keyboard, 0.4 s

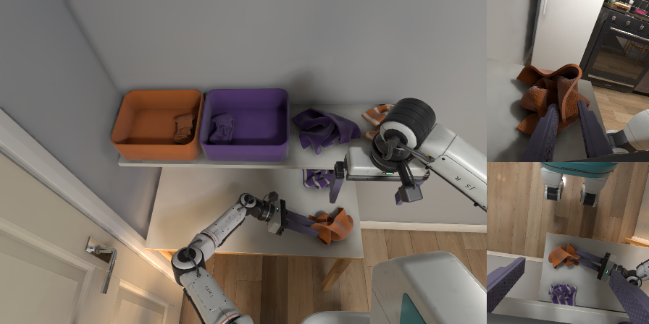R 208 669 299, 0 100 0, -100 0 6, 128. L 151 1121 389, 90 39 -21, -3 -41 -91, 30. Base. Camera 1923, -7 86 51, 100 8 0

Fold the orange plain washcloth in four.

L> x10
